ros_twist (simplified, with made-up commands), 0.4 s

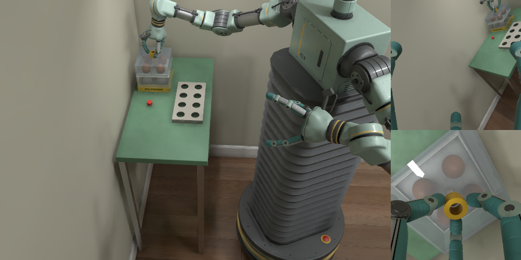R 509 -613 179, 19 -9 -98, 1 -100 9, 32, tips 0 -25 147, 21 12 147, -20 12 146. L 366 248 483, 51 -83 -21, -86 -48 -17, 142, tips 0 82 147, 71 -41 147, -71 -41 147. Base. Camera 836 913 1217, -23 -67 -71, -94 34 -1

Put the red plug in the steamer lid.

right_twist: {linear: {x: 0.032, y: 0.078, z: 0.099}, angular: {x: 0.01, y: 0.02, z: -0.05}}
right_gripper: {position: 0.035}
right_thumb: {thumb_x: 0.000, thumb_y: 0.000, thumb_z: 0.000}
right_index: {index_x: 0.002, index_y: 0.003, index_z: 0.000}
right_middle: {middle_x: -0.004, middle_y: 0.001, middle_z: 0.000}
left_twist: {linear: {x: 0.000, y: -0.001, z: 0.000}, angular: {x: 0.00, y: 0.00, z: 0.00}}
left_gripper: {position: 0.142}
left_thumb: {thumb_x: 0.000, thumb_y: 0.000, thumb_z: 0.000}
left_index: {index_x: 0.000, index_y: 0.000, index_z: 0.000}
left_middle: {middle_x: 0.000, middle_y: 0.000, middle_z: 0.000}
cmd_vel: {linear: {x: 0.000, y: 0.000}, angular: {z: 0.000}}
